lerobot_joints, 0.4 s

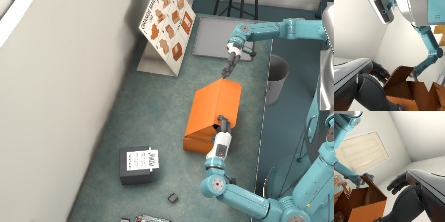R joints 47 42 -36 108 133 -41 -85, 500 -53 982, 30 82 -49, -14 54 83, 70, tips 15 4 124, 21 89 126, 4 90 125. L joints 31 35 0 96 132 -78 -91, 488 191 967, 32 -86 -40, 27 49 -83, 59, tips 15 -10 125, 21 -85 125, 4 -84 125. Torso joints 205. Base. Camera 429 960 2114, 18 -57 -80, -97 -24 -5
{"right_j1.pos": 47.3, "right_j2.pos": 42.1, "right_j3.pos": -35.9, "right_j4.pos": 108.0, "right_j5.pos": 133.3, "right_j6.pos": -40.9, "right_j7.pos": -85.1, "right_grip.pos": 73, "right_thumb_x.pos": 15.2, "right_thumb_y.pos": 3.8, "right_thumb_z.pos": 124.2, "right_index_x.pos": 21.2, "right_index_y.pos": 88.6, "right_index_z.pos": 125.8, "right_middle_x.pos": 4.0, "right_middle_y.pos": 89.8, "right_middle_z.pos": 125.3, "left_j1.pos": 30.7, "left_j2.pos": 34.6, "left_j3.pos": 0.4, "left_j4.pos": 96.5, "left_j5.pos": 131.9, "left_j6.pos": -77.8, "left_j7.pos": -91.0, "left_grip.pos": 62, "left_thumb_x.pos": 15.3, "left_thumb_y.pos": -10.1, "left_thumb_z.pos": 124.7, "left_index_x.pos": 21.2, "left_index_y.pos": -84.7, "left_index_z.pos": 125.4, "left_middle_x.pos": 4.3, "left_middle_y.pos": -83.8, "left_middle_z.pos": 125.3, "t1.pos": 205.3, "forward.pos": 0.0, "left.pos": 0.0, "turn_left.pos": 0.0}

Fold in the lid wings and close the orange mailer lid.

{"right_j1.pos": 75.8, "right_j2.pos": 55.9, "right_j3.pos": -64.1, "right_j4.pos": 120.3, "right_j5.pos": 113.6, "right_j6.pos": -18.3, "right_j7.pos": -34.8, "right_grip.pos": 71, "right_thumb_x.pos": 15.2, "right_thumb_y.pos": 5.0, "right_thumb_z.pos": 124.2, "right_index_x.pos": 21.4, "right_index_y.pos": 88.3, "right_index_z.pos": 125.8, "right_middle_x.pos": 4.1, "right_middle_y.pos": 88.5, "right_middle_z.pos": 125.3, "left_j1.pos": 30.7, "left_j2.pos": 34.7, "left_j3.pos": 0.5, "left_j4.pos": 96.6, "left_j5.pos": 131.9, "left_j6.pos": -77.8, "left_j7.pos": -90.9, "left_grip.pos": 41, "left_thumb_x.pos": 15.3, "left_thumb_y.pos": -15.6, "left_thumb_z.pos": 124.7, "left_index_x.pos": 21.2, "left_index_y.pos": -78.4, "left_index_z.pos": 125.4, "left_middle_x.pos": 4.3, "left_middle_y.pos": -80.5, "left_middle_z.pos": 125.3, "t1.pos": 204.4, "forward.pos": -0.1, "left.pos": 0.1, "turn_left.pos": 0.0}
